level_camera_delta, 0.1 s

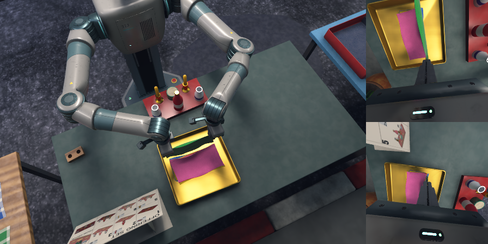R -122 1075 331, 0 100 0, -34 0 94, 2. L 80 1075 404, 1 100 0, -34 0 94, 2. Base. Camera 1274, -4 92 40, 100 4 0

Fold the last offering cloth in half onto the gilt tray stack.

R501500500500500500501 L501500500500500500501 B500488500
